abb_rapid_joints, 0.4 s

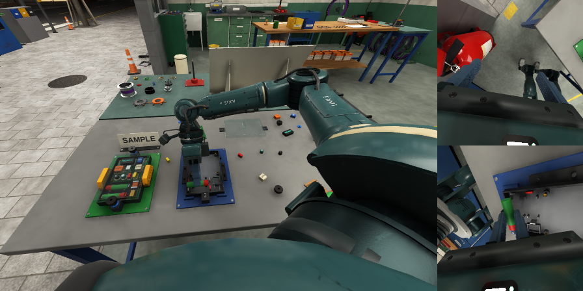R joints 86 48 -99 103 -66 84 -7, 359 -165 61, -44 22 -87, 74 -46 -49, 17. L joints -24 119 26 97 116 -85 19, 421 416 237, 0 0 -100, 0 -100 0, 110. Torso joints 397. Base. Head -37 44. Camera 95 -49 479, 58 -43 -69, -60 -80 0
T_ROB_R: MoveAbsJ [85.5,47.7,-98.9,103.3,-66.2,83.9,-6.6], vmax, fine, tool0;
T_ROB_R: g_MoveTo 16.8;
T_ROB_L: MoveAbsJ [-24.1,119.4,25.5,97.2,116.3,-85.4,18.6], vmax, fine, tool0;
T_ROB_L: g_MoveTo 110.0;
Set_torso [397.4];
Set_base [0.0,0.0,0.0];
Set_head [-36.7,44.0];

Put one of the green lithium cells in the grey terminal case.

T_ROB_R: MoveAbsJ [84.6,46.0,-100.1,101.3,-66.9,85.0,-6.1], vmax, fine, tool0;
T_ROB_R: g_MoveTo 0.3;
Set_base [-0.3,-0.1,0.0];
